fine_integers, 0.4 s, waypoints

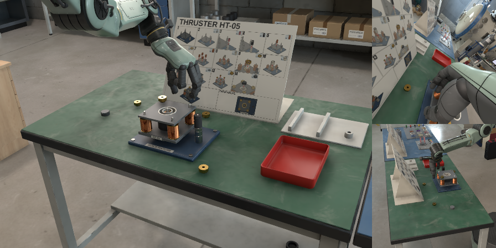R 642 180 111, -1 0 -100, 9 -100 0, 47, tips 19 23 149, 31 89 150, 8 89 150, -13 49 79. Base. Camera -84 -589 565, 61 64 -47, 71 -71 -5
64156,18005,11078,31378,1483,-228,4704,1907,2313,14853,3082,8932,15020,815,8922,14980,-1337,4857,7889,0,0,0

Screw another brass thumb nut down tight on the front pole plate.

68860,16019,7974,29507,10937,-4,4709,1878,2309,14912,3081,8920,15017,812,8883,14973,-1336,4867,7897,-3,0,2
